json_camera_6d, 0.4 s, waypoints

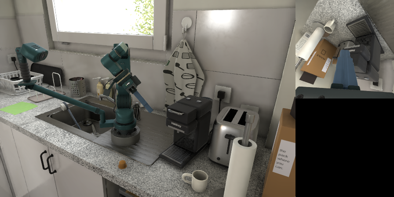R 7 41 773, 64 75 16, -11 -12 99, 0. Camera 569, 0 -93 -36
{"arm": {"position": [0.007, 0.041, 0.773], "rotation": [-0.764, 0.645, -0.012, -0.115, -0.117, 0.986], "gripper": 0.000}}

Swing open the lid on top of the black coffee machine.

{"arm": {"position": [0.050, 0.048, 0.755], "rotation": [-0.433, 0.878, -0.204, -0.478, -0.032, 0.878], "gripper": 0.000}}
